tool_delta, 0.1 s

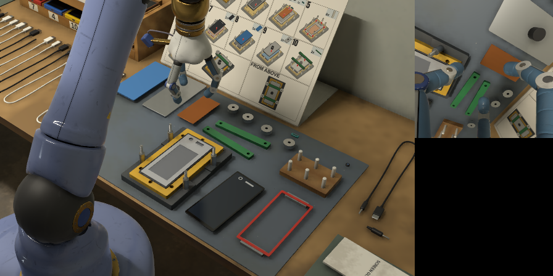R -22 770 1061, 0 100 -1, 63 1 78, 61, tips 0 -39 146, 34 19 147, -34 19 146. Base. Camera 865, 1 65 76, 100 -2 0

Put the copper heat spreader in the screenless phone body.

R511522527499500500501t500500500i501500500m499501500 B500500500
